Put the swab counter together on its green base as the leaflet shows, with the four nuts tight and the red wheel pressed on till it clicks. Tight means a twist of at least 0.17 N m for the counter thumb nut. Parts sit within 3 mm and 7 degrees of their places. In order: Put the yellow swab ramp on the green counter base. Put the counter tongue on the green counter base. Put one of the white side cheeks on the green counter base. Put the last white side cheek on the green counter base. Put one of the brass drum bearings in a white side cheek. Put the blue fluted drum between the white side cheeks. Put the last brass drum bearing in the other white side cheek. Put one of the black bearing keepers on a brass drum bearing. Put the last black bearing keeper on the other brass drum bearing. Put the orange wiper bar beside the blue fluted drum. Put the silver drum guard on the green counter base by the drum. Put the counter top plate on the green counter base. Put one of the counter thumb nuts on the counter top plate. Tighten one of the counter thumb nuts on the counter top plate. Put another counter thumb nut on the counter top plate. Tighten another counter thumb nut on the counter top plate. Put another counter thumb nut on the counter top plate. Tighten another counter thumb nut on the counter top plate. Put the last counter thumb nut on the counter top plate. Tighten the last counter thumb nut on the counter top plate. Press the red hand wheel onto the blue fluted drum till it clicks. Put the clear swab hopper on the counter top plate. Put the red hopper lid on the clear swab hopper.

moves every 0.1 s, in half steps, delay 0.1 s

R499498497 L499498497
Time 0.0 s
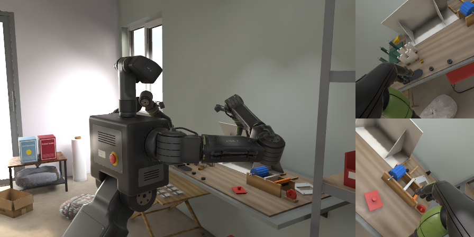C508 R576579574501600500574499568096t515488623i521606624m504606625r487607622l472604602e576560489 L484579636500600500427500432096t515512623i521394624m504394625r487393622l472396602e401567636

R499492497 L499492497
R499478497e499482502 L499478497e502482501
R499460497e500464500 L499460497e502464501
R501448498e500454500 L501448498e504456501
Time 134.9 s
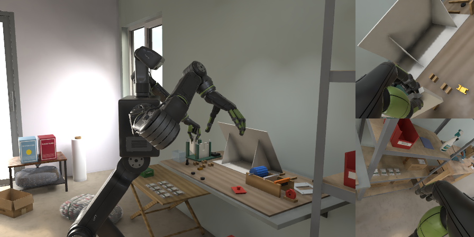C508 R541548504500600500595500470096t515488623i521606624m504606625r487607622l472604602e489538452 L525599708499600499402499481004t514465624i524446626m505445625r490458556l478458551e447498701

L492486516501518498500e625434441
L494486517501520498500
L489486519500520500500
L484486522500518500500e513498494
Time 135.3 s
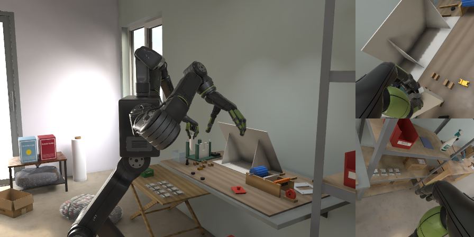C508 R542548503500600500595500470096t515488623i521606624m504606625r487607622l472604602e489538452 L523595712500600501400500495004t514465624i524446626m505445625r490458556l478458551e471483688

L484486522500518500500e499502502
L486478538501530498500e498510512
L486470563501548498500e511522523
L487468584500560500500
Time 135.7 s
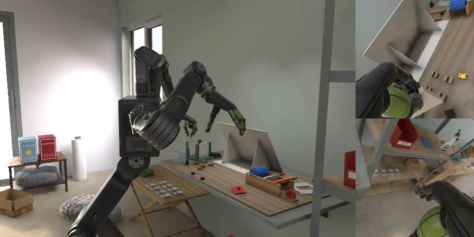C508 R541548503500600500595500470096t515488623i521606624m504606625r487607622l472604602e489538452 L520592718500600501401500512004t514465624i524446626m505445625r490458556l478458551e472483689

L490468594502564501500
L491468595502562501500
L491468590501560498500
L493472574501550498500
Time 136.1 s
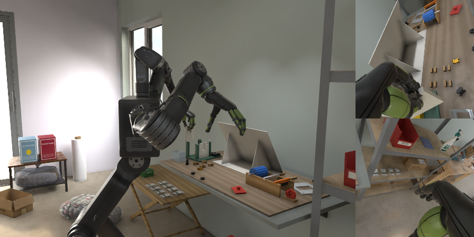C508 R542548504500600500595500470096t515488623i521606624m504606625r487607622l472604602e489538452 L517586737500600501416499554004t514465624i524446626m505445625r490458556l478458551e477493698

L494478553503536499500
L496484528502520501500
L498492510
hold
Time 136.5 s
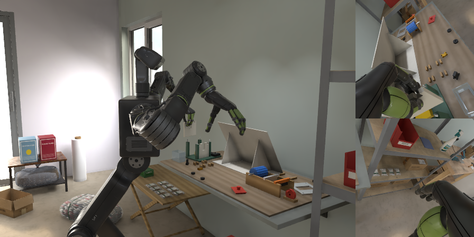C508 R541548504500600500595500470096t515488623i521606624m504606625r487607622l472604602e489538452 L516582749499600500434499575004t514465624i524446626m505445625r490458556l478458551e479506706

hold
hold
B503504500
B510515501
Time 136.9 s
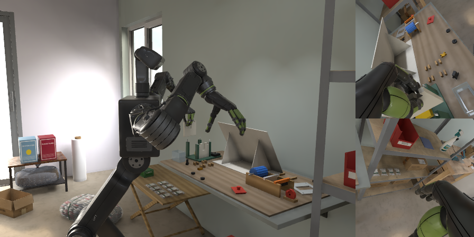C508 R541548504500600500595500470096t515488623i521606624m504606625r487607622l472604602e489538452 L516581749499600500435499576004t514465624i524446626m505445625r490458556l478458551e479507706

L502498501 B517526501
B520530501
B518525501
B510513501
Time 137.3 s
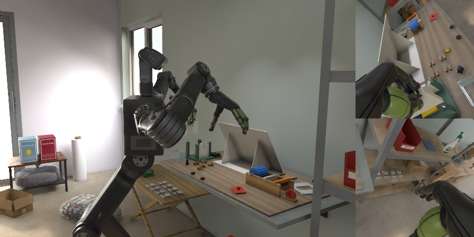C508 R547548512500600501595500470096t515488623i521606624m504606625r487607622l472604602e495538461 L521581758500600501434499575004t514465624i524446626m505445625r490458556l478458551e484507716

hold
hold
hold
hold
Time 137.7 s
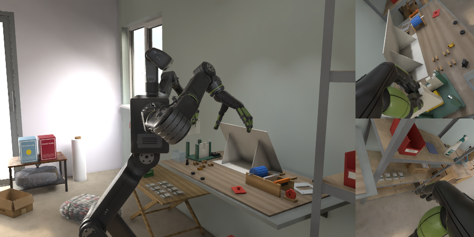C508 R550548516500600500595500470096t515488623i521606624m504606625r487607622l472604602e495538464 L523581762499600501434499575004t514465624i524446626m505445625r490458556l478458551e486505718

hold
hold
hold
L498494495501500498500
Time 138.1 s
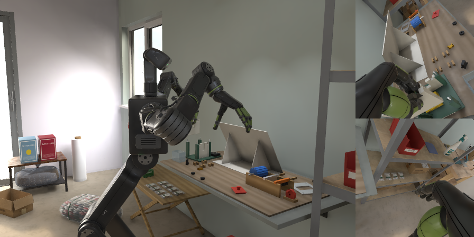C508 R550548517500600500595500470096t515488623i521606624m504606625r487607622l472604602e497538464 L523582762499600500434499575004t514465624i524446626m505445625r490458556l478458551e486506719

hold
L498496495
L496506494498500499500
R501498503 L495516490497498497500
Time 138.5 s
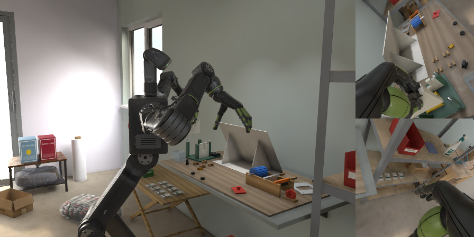C508 R550548516500600500595500470096t515488623i521606624m504606625r487607622l472604602e497538464 L523581762500600501434500575004t514465624i524446626m505445625r490458556l478458551e486506719

L495516490
L496512492
L498506495
L499500496
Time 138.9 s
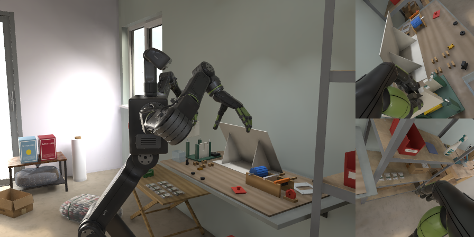C508 R550548517500600500595500470096t515488623i521606624m504606625r487607622l472604602e498538464 L522585760501600499433502575004t514465624i524446626m505445625r490458556l478458551e485506719

hold
R499500497
hold
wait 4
L501508498
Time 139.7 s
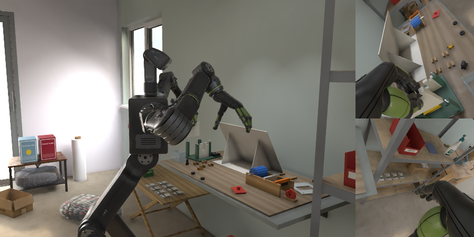C508 R550548517500600500595500470096t515488623i521606624m504606625r487607622l472604602e498538464 L522585760501600499433502575004t514465624i524446626m505445625r490458556l478458551e485507719

L502520501
L502524501
L501520503
L500510500
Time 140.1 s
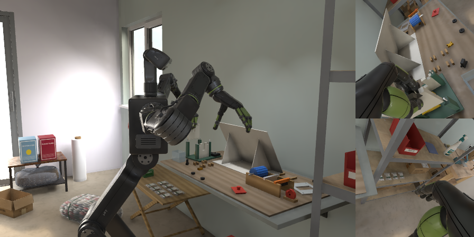C508 R550548517500600500595500470096t515488623i521606624m504606625r487607622l472604602e498538464 L523590760501600499434502575004t514465624i524446626m505445625r490458556l478458551e485509720

hold
hold
hold
L501500498
L503504497501500503500
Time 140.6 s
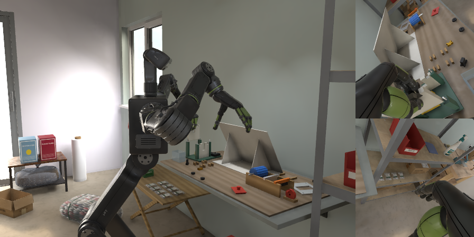C508 R550548517500600500595500470096t515488623i521606624m504606625r487607622l472604602e498538464 L523591761501600499434502575004t514465624i524446626m505445625r490458556l478458551e485510721

L503508497501500504500
L501508498
L501508498
L499506497
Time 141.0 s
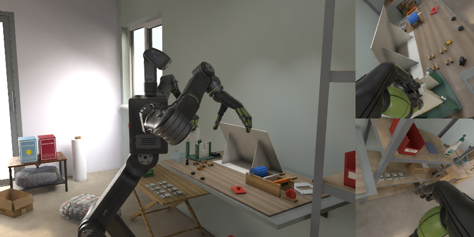C508 R550548517500600500595500470096t515488623i521606624m504606625r487607622l472604602e498538464 L523593761499600499434500575004t514465624i524446626m505445625r490458556l478458551e486511721

L499506497
L499506497
L499506497
hold
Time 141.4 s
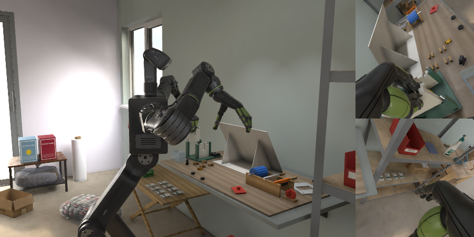C508 R550548517500600500595500470096t515488623i521606624m504606625r487607622l472604602e498538464 L523595760499600499434500575004t514465624i524446626m505445625r490458556l478458551e486512722

hold
hold
L500506500
L500518500499500502500
L500532500
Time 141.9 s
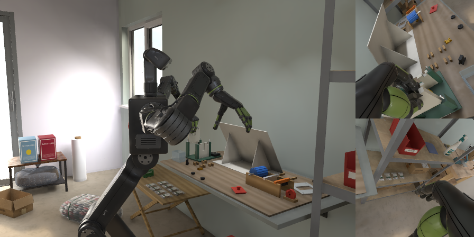C508 R550548517500600500595500470096t515488623i521606624m504606625r487607622l472604602e498538464 L523596761499600499434500575004t514465624i524446626m505445625r490458556l478458551e486513722

L500540500
L498546499
L499548497
L499546497e505532510
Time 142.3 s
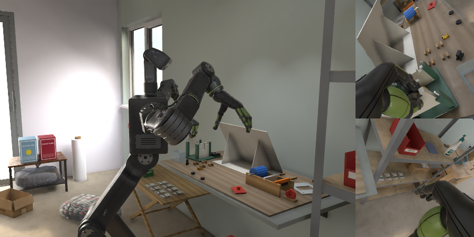C508 R550548517500600500595500470096t515488623i521606624m504606625r487607622l472604602e498538464 L523605761498600498434500575004t514465624i524446626m505445625r490458556l478458551e486519724

L498544499
L498540499
L498534499
L498518499
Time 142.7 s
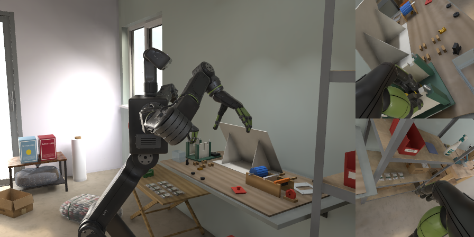C508 R550548517500600500595500470096t515488623i521606624m504606625r487607622l472604602e498538464 L523616761498600498434500575004t514464624i524446626m505445625r490458556l478458551e486526726

hold
hold
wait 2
Lt503484495i498509497m500508497
Lt500498500i500501500m500501500
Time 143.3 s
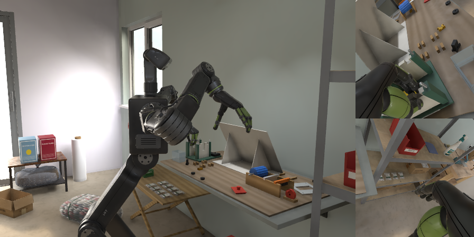C508 R550548516500600500595500470096t515488623i521606624m504606625r487607622l472604602e498538464 L523618761499600499434500575005t514465624i524445626m506445626r490458556l478458551e486528727

Lt500502500i500498500m500498500
Lt500504500i500496500m500496500
Lt500506499i500491499m500493499r500501502l500501501
Li500491499m500493499r500501504l500501503
Lt501502500i500495500m500496500l501502506
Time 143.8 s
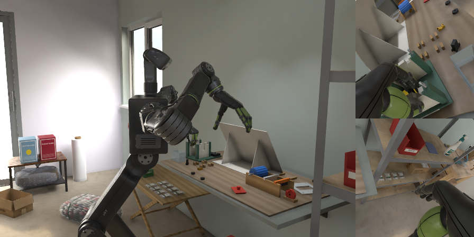C508 R550548517500600500595500470096t515488623i521606624m504606625r487607622l472604602e498538464 L523618761498600499434500575015t514470624i524439626m506439625r490458557l478459551e486528727

Lt501499500i500499500m501499500r500501507l500500504
L501492496r500501505l500500502
L501480498r500501505l500500502
L501466498r500500502
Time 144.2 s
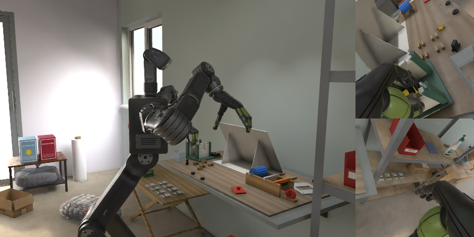C508 R550548517500600500595500470096t515488623i521606624m504606625r487607622l472604602e498538464 L523617761499600499434500575018t515470624i524436625m506437625r490460564l478460556e486528727

L501452498
L499448497r500500501l500500502
L499456497
L499472497
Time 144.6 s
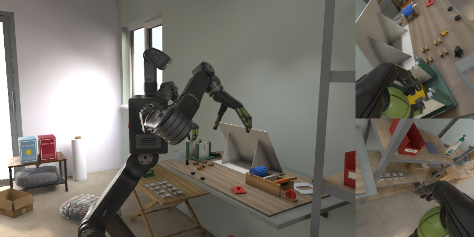C508 R550548517500600500595500470096t515488623i521606624m504606625r487607622l472604602e498538464 L523608761499600499434500575018t515470624i524436625m507437625r490460566l478460558e486522725

L499486497
Ll501501501
hold
hold
Lt500501500i500499500
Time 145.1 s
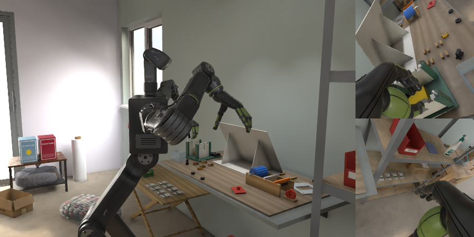C508 R550548517500600500595500470096t515488623i521606624m504606625r487607622l472604602e498538464 L523606761499600499434500575018t515470624i524436625m507437625r490460566l479461560e486519724

Lt500509502i500489502m500494501r500500503
Lt500523503i499475503m499481503r499500521l502504510
Lt500534501i498464500m498472503r497477548l499493535
Lt500534497i497472497m498469500r495444551l495462548
Li498482496m498478499r498440533l490436532
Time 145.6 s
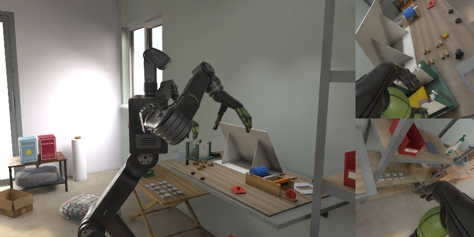C508 R550548517500600500595500470096t515488623i521606624m504606625r487607622l472604602e498538464 L523606761499600499434500575059t515490627i523412628m506420628r489460590l481465573e486519724

Lm499484497r500458509l493447510
Lr501480499l498468493
Lr501490498l500488495
L500490494t500490502i500511501m500509500r500509499l501521504
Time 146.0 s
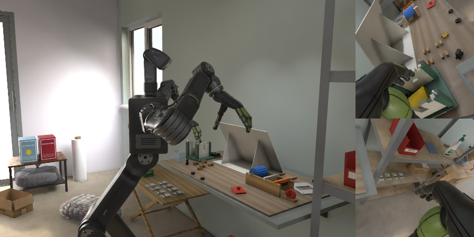C508 R550548517500600500595500470096t515488623i521606624m504606625r487607622l472604602e498538464 L523606761499600499434500575096t515512623i521395625m504395626r487399623l471403605e486519724

L502474482t500488501i500512501m500512500r500510499l501527506
L505466457t500485501i500513500m500512500r500511500l501505503
L510470419500502500500t500489500i500510500m500511500r500511500l501501500e507422462
L513478388t500489500i500511500m500512500r500512500l500505499
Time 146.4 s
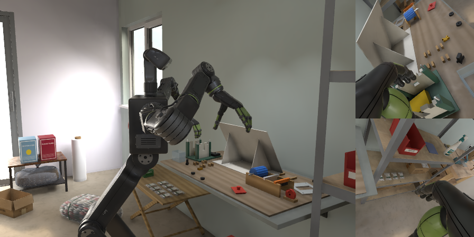C508 R550548517500600500595500470096t515488623i521606624m504606625r487607622l472604602e498538464 L524602757499600499434500575079t515500625i521407626m504405625r487406621l472420610e486513722

L514488373500502500500t500488500i500512500m500512500r500512500l500512500
L513494369500502500500t500489500i500511500m500512500r500512500l500505500
L514498367500502500500t500490500i500512500m500512500r500512500l500505500
L514498367500504500500t500491500i500505500m500511500r500505500
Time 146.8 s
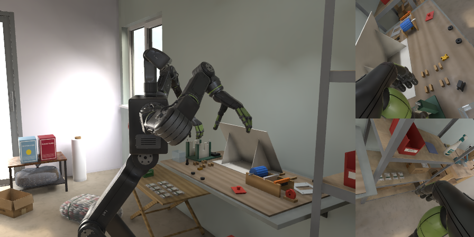C508 R550548516500600500595500470096t515488623i521606624m504606625r487607622l472604602e498538464 L527600731499600500435500576051t515487625i521421626m504419626r487420622l472424609e486496712

L514498367t500496500i500506500m500506500r500505500l500503500e482466474
L514506371t500496500i500503500m500503500e470488494
L514524378498502499500t500499500i500502500e481510512
L511548398t501491498i500505499m500503499e502536530
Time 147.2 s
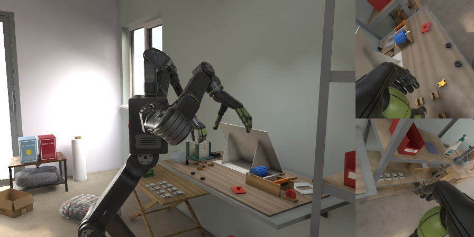C508 R550548516500600500595500470096t515488623i521606624m504606625r487607622l472604602e498538464 L530600703499600501436499577035t515479625i521429626m504429626r487429622l472428609e482489707

L505576432500502500500t500498500i500501500m500501500
L504582465i500499500
L502566488498502499500i500498500m500499500
L501538498
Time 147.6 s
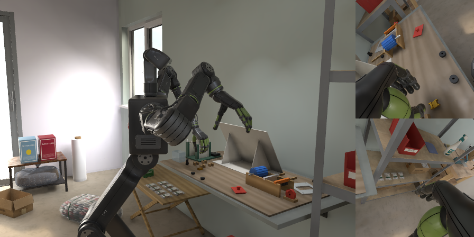C508 R550548516500600500595500470096t515488623i521606624m504606625r487607622l472604602e498538464 L532615687499600501437499578029t515475624i521431625m504431625r487429622l472427609e485501716

L498514499
L496502499501500498500
L498498499
hold
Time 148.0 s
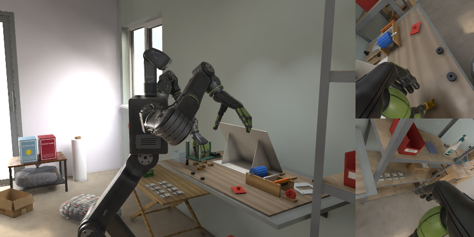C508 R550548516500600500595500470096t515488623i521606624m504606625r487607622l472604602e498538464 L532620687500600500438500578031t515476625i521431625m504430625r487429622l472427609e485506719

hold
hold
L499500502
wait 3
L502518501
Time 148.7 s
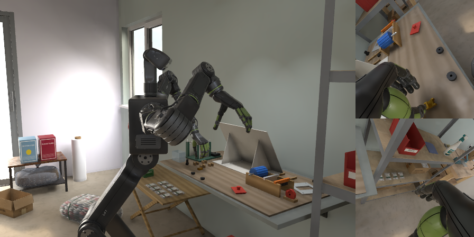C508 R550548516500600500595500470096t515488623i521606624m504606625r487607622l472604602e498538464 L532620687500600500438500578031t515476625i521431625m504430625r487429622l472427609e485506719

L503538503500502500500
L502550505
L503552503
L501550503
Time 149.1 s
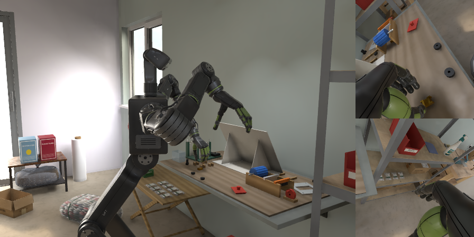C508 R550548516500600500595500470096t515488623i521606624m504606625r487607622l472604602e498538464 L532627688500600500439500579031t515476625i521431625m504430625r487429622l472428609e487513722

L500544500
L498532499
L498522499
L500510500
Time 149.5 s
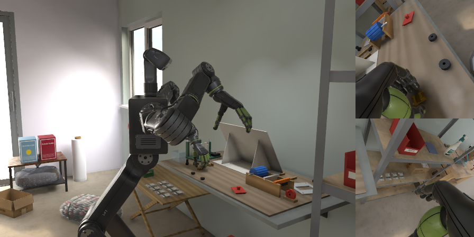C508 R550548516500600500595500470096t515488623i521606624m504606625r487607622l472604602e498538464 L532637688500600500439500579031t515476625i521431625m504430625r487429622l472428609e488523725

hold
hold
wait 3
L499498497
hold
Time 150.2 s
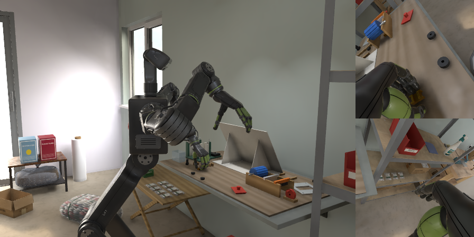C508 R550548516500600500595500470096t515488623i521606624m504606625r487607622l472604602e498538464 L532638688500600500439500579031t515476625i521431625m504430625r487429622l472428609e488525726

hold
hold
Lt500496499i500501500r500504500l500504500
Lt501487497i500505499m500503499
Lt500495499i500501500m500501500
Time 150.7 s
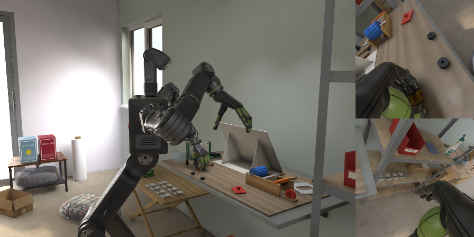C508 R550548516500600500595500470096t515488623i521606624m504606625r487607622l472604602e498538464 L532638688500600500439500579029t515475624i521431625m504430625r487431622l472429609e488525726

Lt501488497i500506499m500504499
Lt500502501i500500501m500500501
Lt501492498i500505499m500503499
Lt500505501i500499500m500499500r500504500l500504500
